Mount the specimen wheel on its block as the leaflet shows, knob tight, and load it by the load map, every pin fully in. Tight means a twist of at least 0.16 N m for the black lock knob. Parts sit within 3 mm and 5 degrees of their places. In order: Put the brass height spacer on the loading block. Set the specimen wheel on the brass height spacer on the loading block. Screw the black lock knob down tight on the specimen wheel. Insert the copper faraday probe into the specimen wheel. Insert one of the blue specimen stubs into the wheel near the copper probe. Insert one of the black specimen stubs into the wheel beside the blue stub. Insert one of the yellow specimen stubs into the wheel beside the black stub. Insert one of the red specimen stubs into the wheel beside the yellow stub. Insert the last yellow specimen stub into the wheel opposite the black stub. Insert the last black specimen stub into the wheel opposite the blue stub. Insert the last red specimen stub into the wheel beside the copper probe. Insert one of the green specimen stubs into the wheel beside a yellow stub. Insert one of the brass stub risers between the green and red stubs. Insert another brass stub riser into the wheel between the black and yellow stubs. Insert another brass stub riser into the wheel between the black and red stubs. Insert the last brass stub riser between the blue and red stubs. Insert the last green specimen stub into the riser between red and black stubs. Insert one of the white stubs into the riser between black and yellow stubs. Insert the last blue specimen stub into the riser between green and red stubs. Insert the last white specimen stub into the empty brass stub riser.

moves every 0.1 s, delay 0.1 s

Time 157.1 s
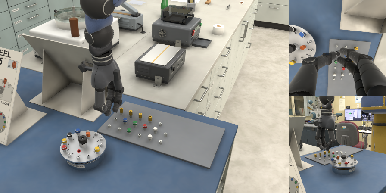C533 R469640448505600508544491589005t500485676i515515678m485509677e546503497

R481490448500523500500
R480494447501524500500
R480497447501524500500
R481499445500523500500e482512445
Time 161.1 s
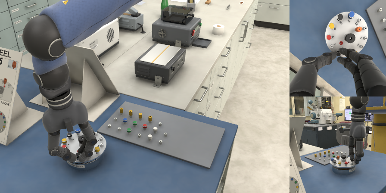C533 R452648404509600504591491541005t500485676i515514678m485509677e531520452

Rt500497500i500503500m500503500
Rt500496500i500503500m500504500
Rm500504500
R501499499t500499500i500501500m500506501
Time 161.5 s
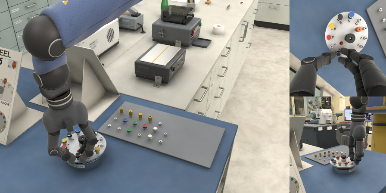C533 R452648404509600504591490541010t500482676i515517678m485512677e531520452

hold
R501497499
R501492499500499500500
R503485501500497500500m500501500
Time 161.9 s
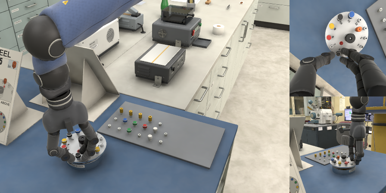C533 R452648404509600504591490541014t500481676i515518678m485517678e531520452

R507479504500494500500
R515478512500490500500m500501500
R526482523500485500500
R535489532500482500500
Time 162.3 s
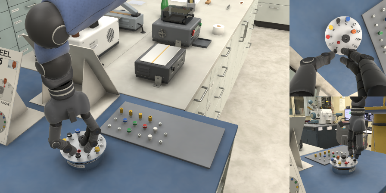C533 R455640406508600505587491549015t500481676i515518678m485518678e532513458

R540494536500480499500
R541498537500479499500
R541501535500478499500e516485542
R541503534500478499500e517484539
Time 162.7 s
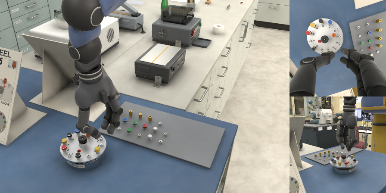C533 R470638421506600507569491571015t500481676i515518678m485518678e538504479

R541506535500479499500
R541509535500480499500
R539510535500480499500
R537514533500482499500
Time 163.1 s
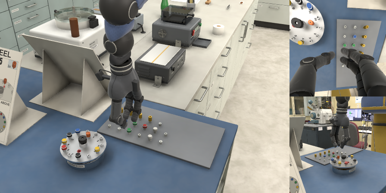C533 R487641436504600509544491589015t500481676i515518678m485518678e546498496

R530516526500486499500
R521516517500492499500
R510513507
R503509501
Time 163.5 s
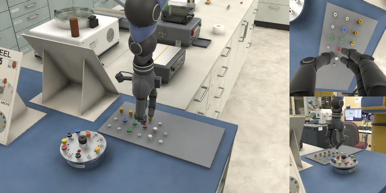C533 R499648448502600509524491597015t500481676i515518678m485518678e553498508

R501504498500500500500
hold
hold
hold
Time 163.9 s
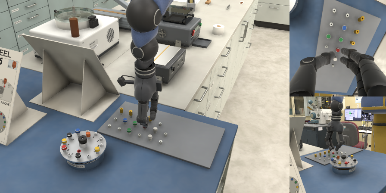C533 R500650448503600509524491597015t500481676i515518678m485518678e553500508

R500499499
hold
hold
hold
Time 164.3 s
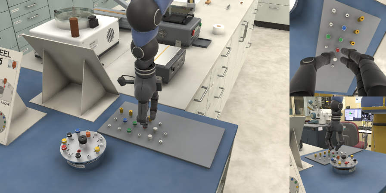C533 R500651449503600509524491597015t500481676i515518678m485518678e553500508

hold
hold
R500498499
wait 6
R501501499
R501505499
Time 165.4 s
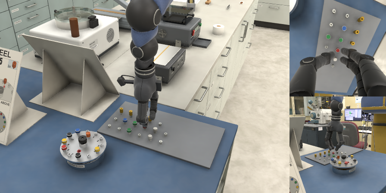C533 R500650449503600509524491597015t500481676i515518678m485518678e553500508

R501509499
R501511499
R501510499
R501508499e500514501
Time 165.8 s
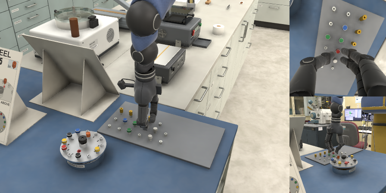C533 R500654449503600509524491597015t500481676i515518678m485518678e553503508

R501505499e501517506
Re504516507
R500500499
hold
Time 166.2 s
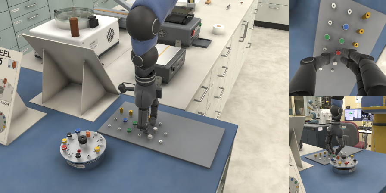C533 R500657449503600509524491597015t500481676i515518678m485518678e553508509

hold
hold
Rt500505500i500494500m500495500
hold
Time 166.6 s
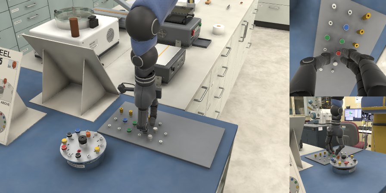C533 R500657449503600509524491597015t500481676i515518678m485518678e553509509

Ri500494500m500495500
Rt500499500i500499499m500495500
Rt500499500m500495500
Rm500495500
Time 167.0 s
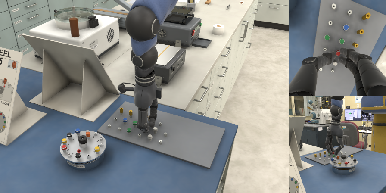C533 R500657449503600509524491597007t500484677i515515679m485512678e553509510

Rt500502499i500497499m500499499
Rt500504499i500496499m500500499
hold
Ri500496499
